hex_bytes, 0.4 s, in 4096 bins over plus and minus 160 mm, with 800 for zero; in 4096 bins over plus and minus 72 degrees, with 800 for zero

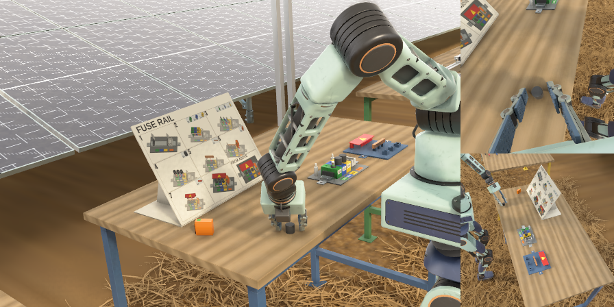R 99 613 1214, 13 76 64, 98 -1 -19, 46. Base. Camera 1491, -3 32 95, 100 8 0

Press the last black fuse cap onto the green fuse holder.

7FD800806800800800F45800800800
